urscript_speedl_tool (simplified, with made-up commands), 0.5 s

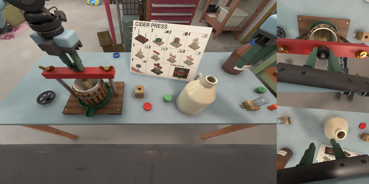R 347 200 251, 0 100 0, -95 0 -30, 46. L -239 251 287, 0 100 0, 99 0 -15, 31. Base. Head 0 56. Camera 1250, 0 83 56, 100 0 0

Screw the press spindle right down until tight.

right: speedl(in_tool([0.000, 0.000, 0.000, 0.00, 0.00, 0.00]), a=5)
right: rq_move(148)
left: speedl(in_tool([0.000, 0.000, 0.000, 0.00, -0.01, 0.27]), a=5)
left: rq_move(255)
set_base([0.000, 0.000, 0.000])
set_head([0.00, 0.00])
